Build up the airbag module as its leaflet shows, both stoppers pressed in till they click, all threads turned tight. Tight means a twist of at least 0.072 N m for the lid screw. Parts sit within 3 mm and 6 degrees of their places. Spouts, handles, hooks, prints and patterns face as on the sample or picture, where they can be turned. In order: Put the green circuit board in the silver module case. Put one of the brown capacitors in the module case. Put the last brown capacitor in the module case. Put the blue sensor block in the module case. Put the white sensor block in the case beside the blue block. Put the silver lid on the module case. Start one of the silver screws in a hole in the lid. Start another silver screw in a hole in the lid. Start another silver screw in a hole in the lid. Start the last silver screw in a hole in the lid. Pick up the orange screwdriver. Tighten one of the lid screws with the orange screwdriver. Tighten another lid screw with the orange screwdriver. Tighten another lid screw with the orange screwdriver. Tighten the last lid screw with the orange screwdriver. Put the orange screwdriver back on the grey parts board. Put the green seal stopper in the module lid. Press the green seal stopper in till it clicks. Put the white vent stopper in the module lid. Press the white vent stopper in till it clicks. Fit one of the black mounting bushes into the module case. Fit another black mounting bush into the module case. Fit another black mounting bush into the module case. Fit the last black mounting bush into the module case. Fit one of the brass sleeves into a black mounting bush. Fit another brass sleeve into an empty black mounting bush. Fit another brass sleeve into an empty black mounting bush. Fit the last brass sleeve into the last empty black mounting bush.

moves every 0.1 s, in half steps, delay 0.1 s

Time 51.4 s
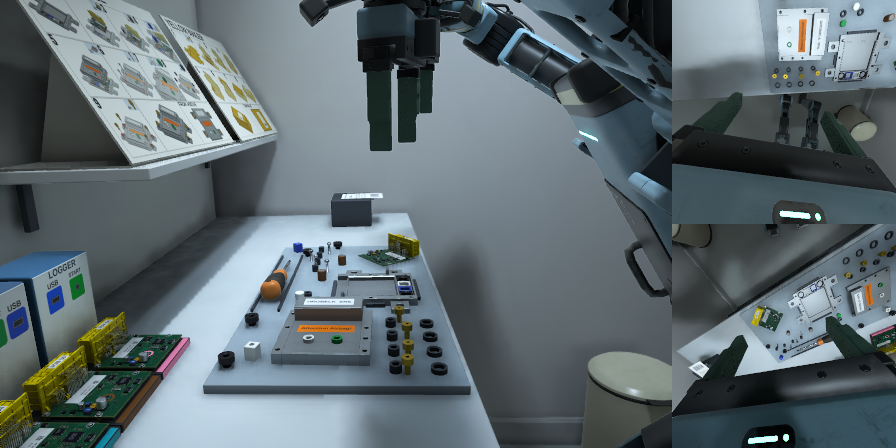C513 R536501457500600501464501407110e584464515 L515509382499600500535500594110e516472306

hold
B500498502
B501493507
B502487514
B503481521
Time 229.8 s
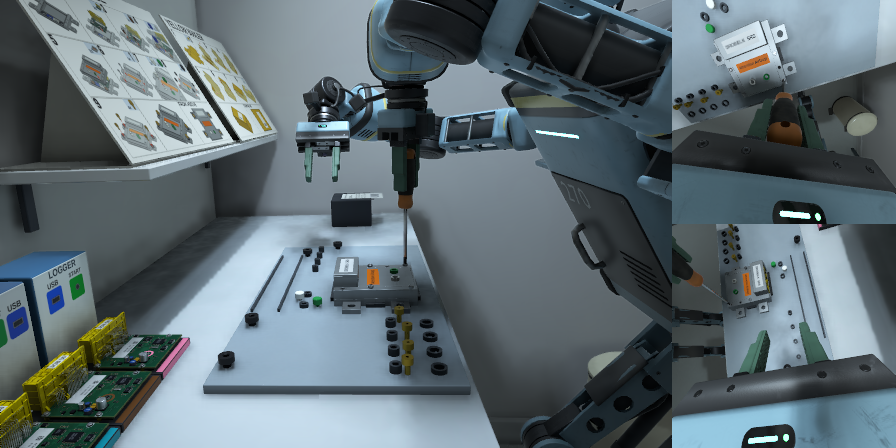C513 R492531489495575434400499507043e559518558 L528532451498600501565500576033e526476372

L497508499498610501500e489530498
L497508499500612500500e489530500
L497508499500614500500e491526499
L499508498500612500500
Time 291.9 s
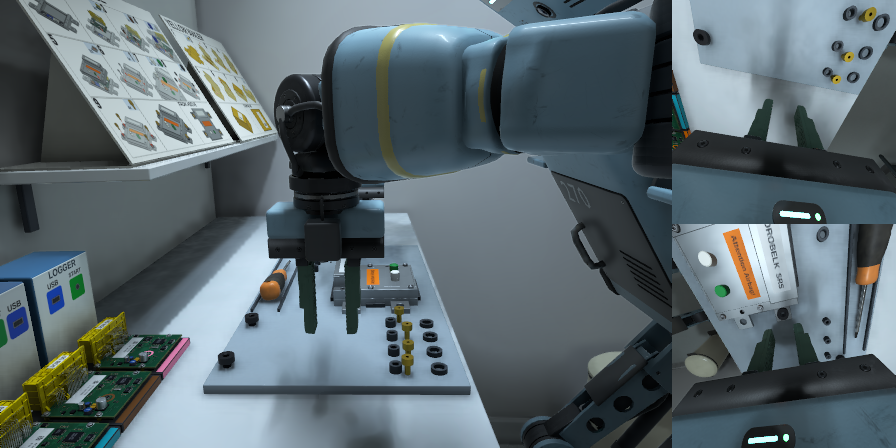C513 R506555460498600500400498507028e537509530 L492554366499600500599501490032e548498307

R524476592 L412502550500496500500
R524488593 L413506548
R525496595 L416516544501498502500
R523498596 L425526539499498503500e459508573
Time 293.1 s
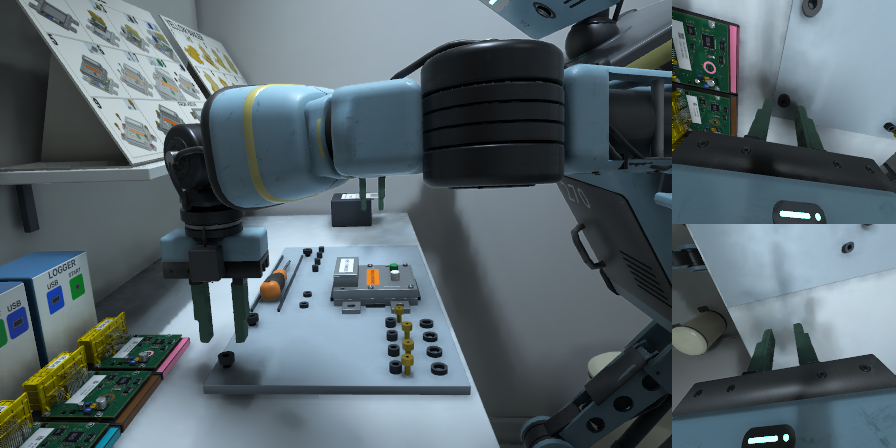C513 R519554516499600500400499507028e574509569 L462564382498600500600502493032e526502337

hold
R500502500
hold
hold
R500500500 L500512500
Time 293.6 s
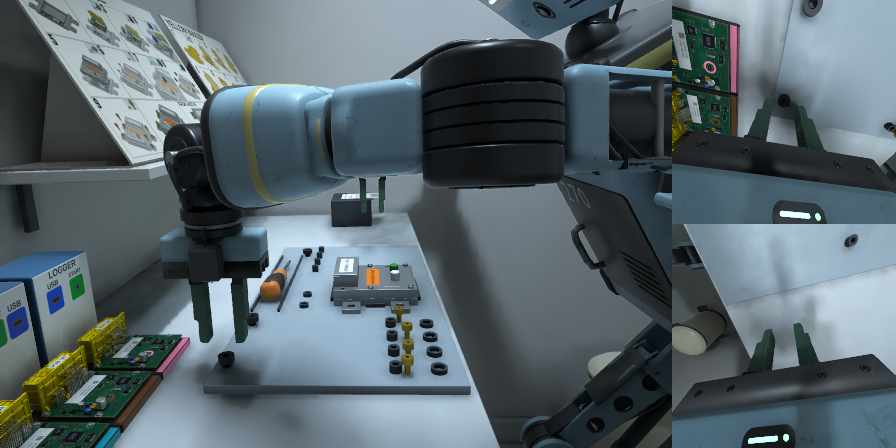C513 R519555517499600500400499507028e576509570 L462564382498600500600502493032e526502337

L500524500
L500528500
L500526500
L500520500
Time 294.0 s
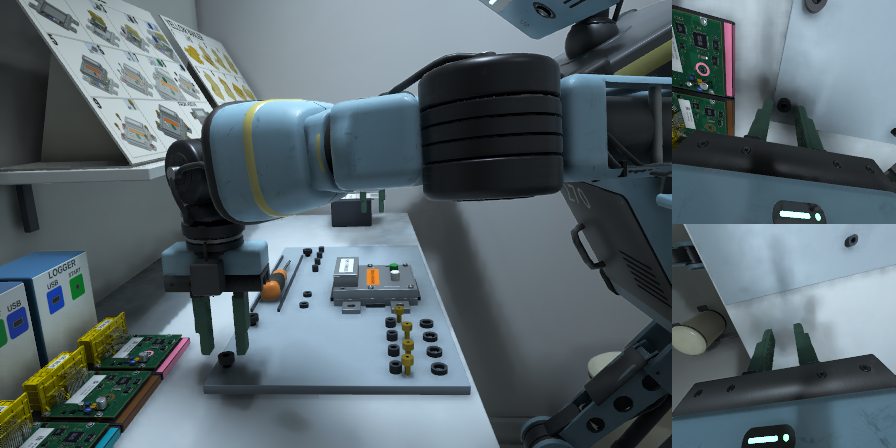C513 R519555517499600500400499507028e576509570 L462568382498600500600502493032e526504337

L500512500
hold
hold
L500500500502500499468
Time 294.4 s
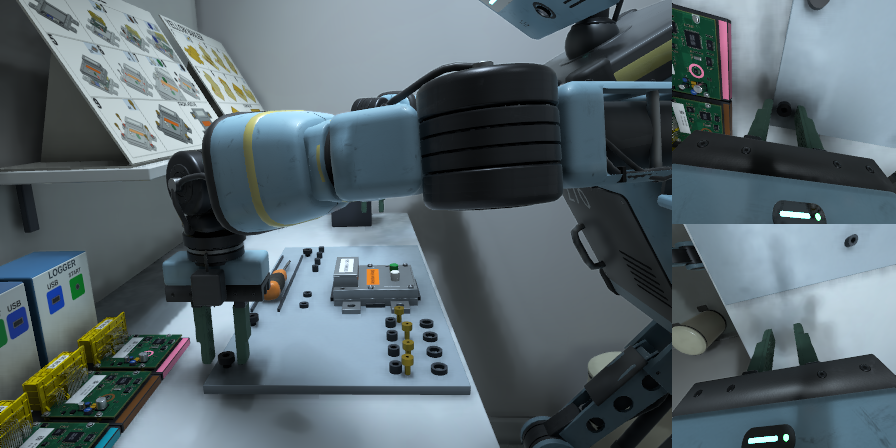C513 R519555517499600500400499507028e576509570 L462571382498600500600502493032e526506337

hold
hold
hold
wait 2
L501480502
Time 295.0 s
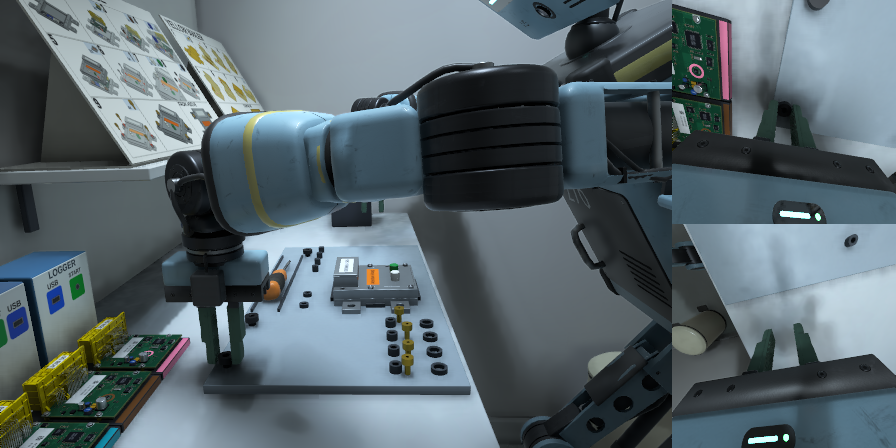C513 R519555517499600500400499507028e576509570 L462571382499600501600501493018e526506337

L503456503
L516432513e503460497
L530424529
L550440548
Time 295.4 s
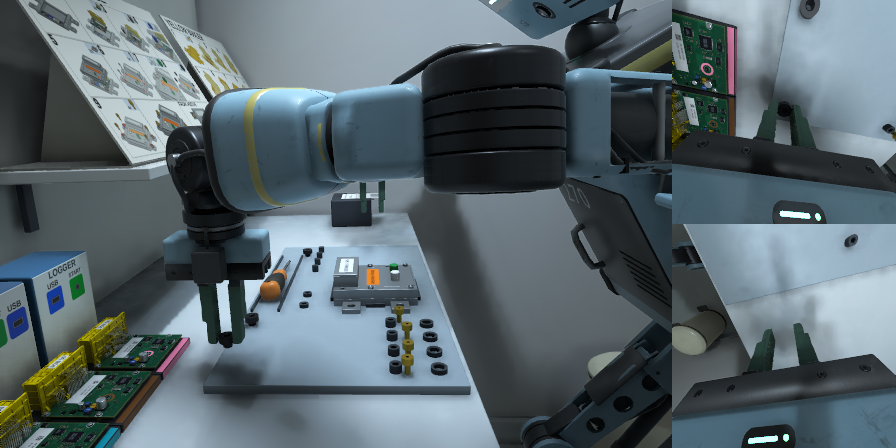C513 R519555517499600500400499507028e576509570 L464562383498600501600502493018e526502336

L566466561
L573482569
L576492572
Re500498500 L576500572e494486519
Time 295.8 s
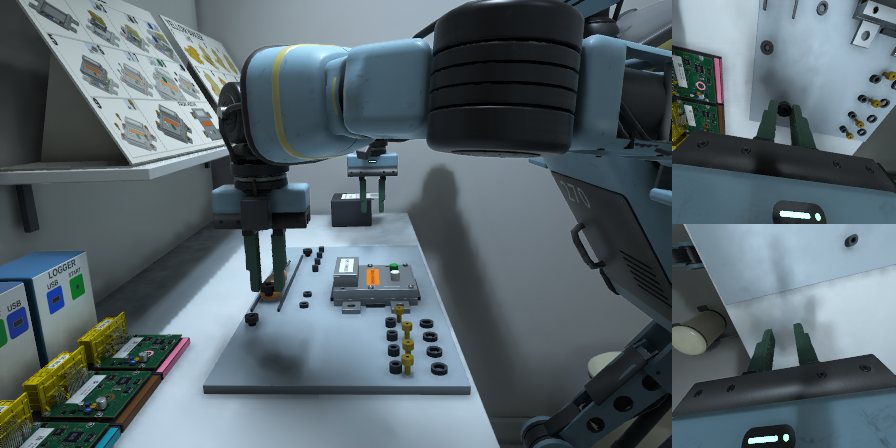C513 R519555517499600500400499507028e576509570 L475553394498600500600502493018e527496336

L575504570
L573508569
L569514564
L553524551
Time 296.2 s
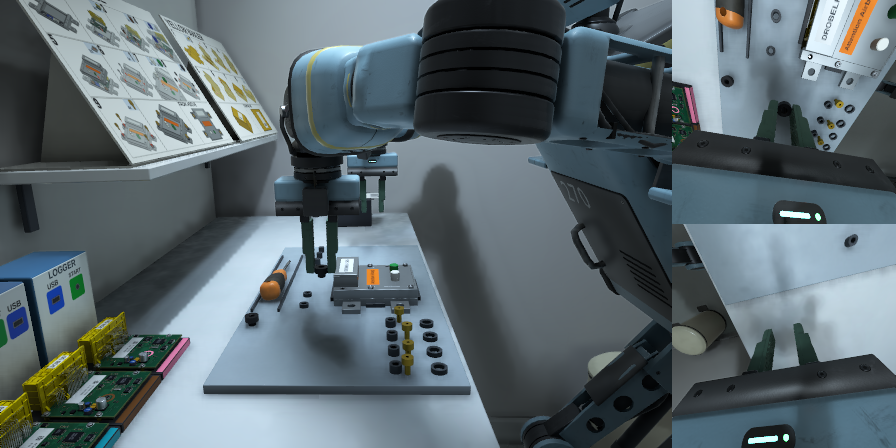C513 R519555517499600500400499507028e576509570 L493554412498600500600502493018e525494340

L536534533500500500500
L516546515e494514513
L506552504
L500538500
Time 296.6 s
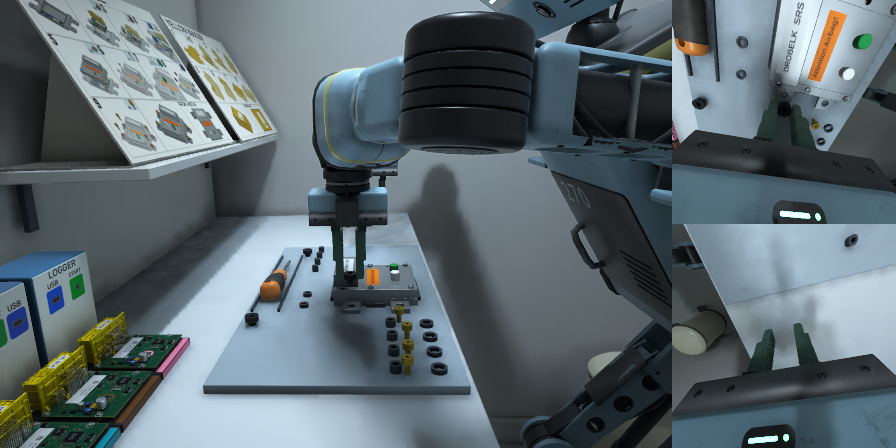C513 R519555517499600500400499507028e576509570 L502561420498600500600502493018e523497345

L500524500
hold
L500502500
hold
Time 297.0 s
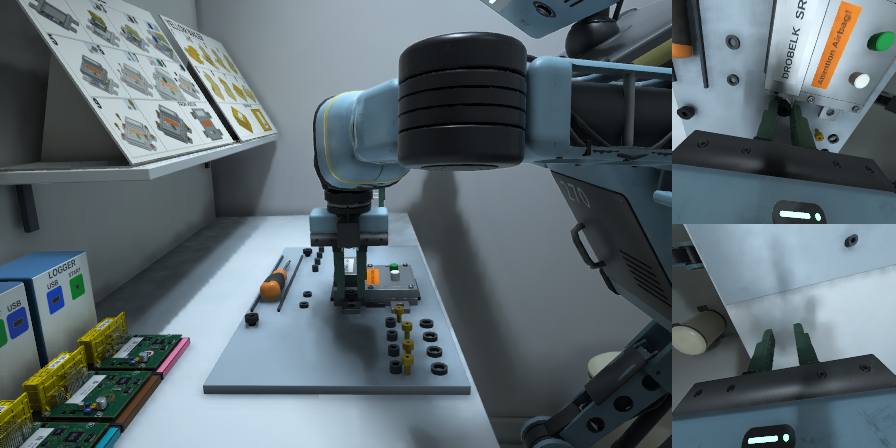C513 R519555517499600500400499507028e576509570 L502567420499600500600502493018e523500346

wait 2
L500502500
L500506500
L500510500
L500510500
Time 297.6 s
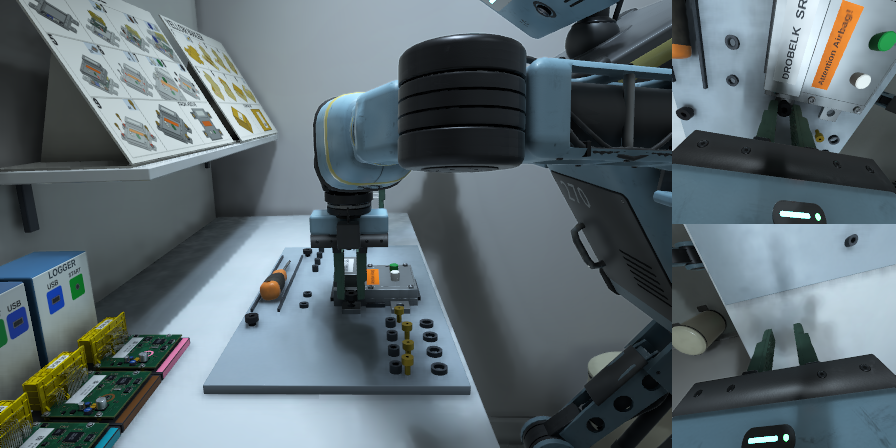C513 R519555517499600500400499507028e576509570 L502568420498600500600502493018e523500346

L500510500
L500512500
L500512500
L500514500
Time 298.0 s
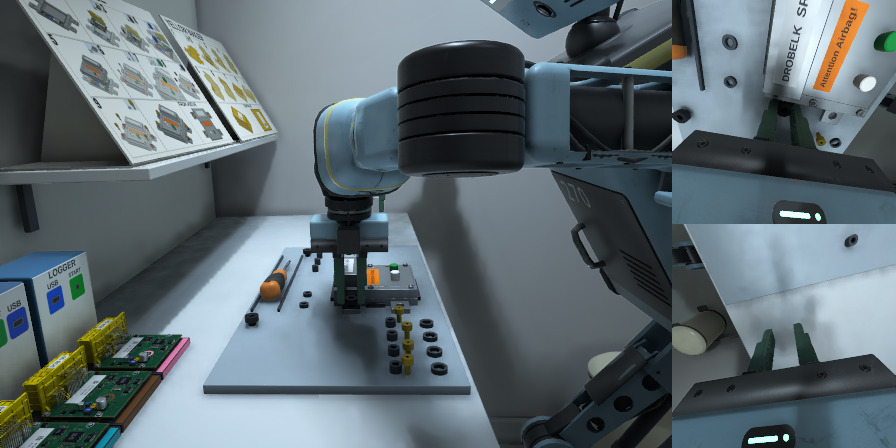C513 R519555517499600500400499507028e576509570 L502570420498600501600502493018e523501346

L500518500
L500520500
L500522500
L500522500
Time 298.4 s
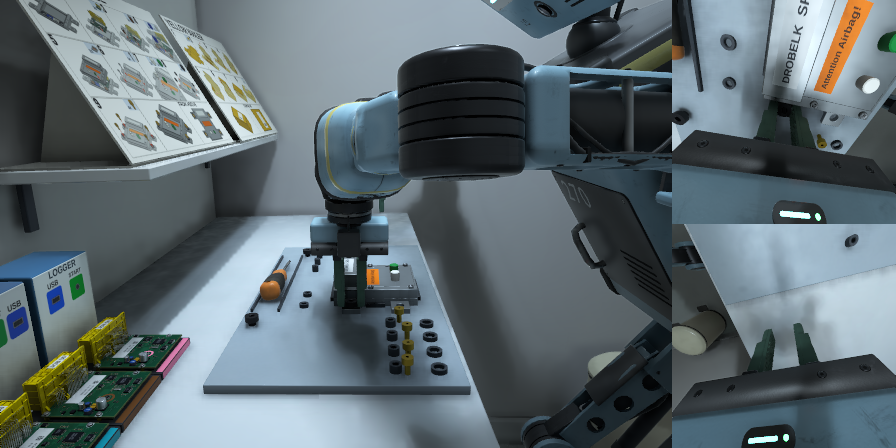C513 R519555517499600500400499507028e576509570 L502571420498600501600502493019e523502346

L500524500
hold
hold
L502514499
L502506499
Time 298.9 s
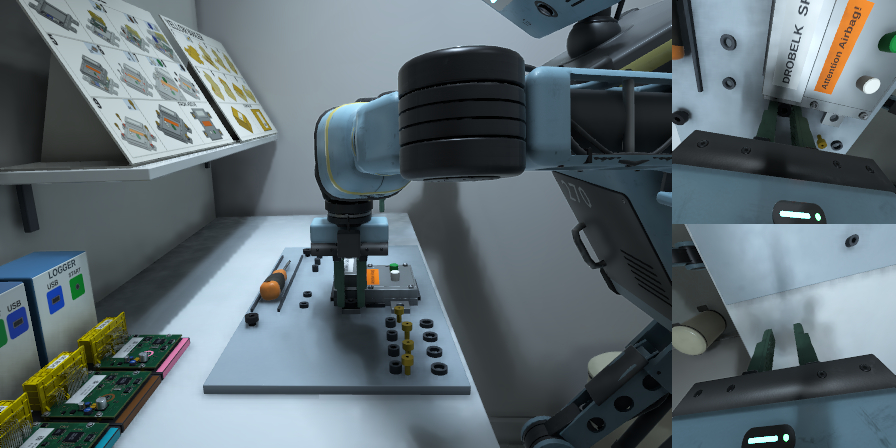C513 R519555517499600500400499507028e576509570 L502571420498600501600502493018e523502346

L500502500
L500498500
hold
hold
L500496500500500500510
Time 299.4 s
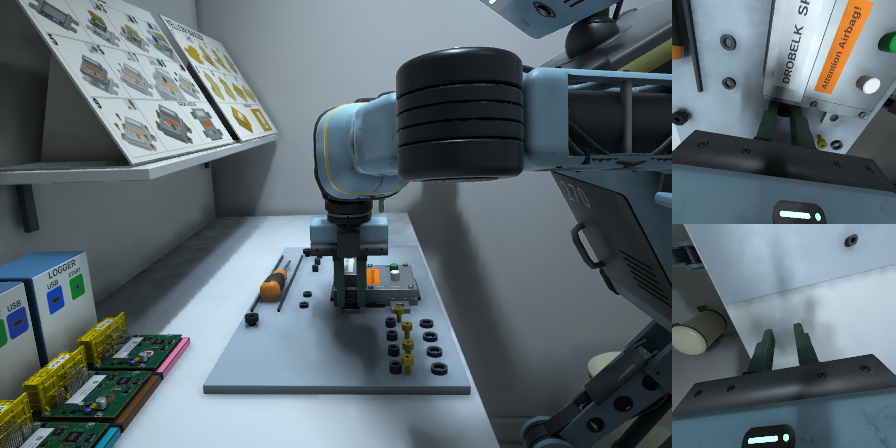C513 R519555517499600500400499507028e576509570 L502571420498600501600502493018e523502346

hold
hold
hold
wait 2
L500482500
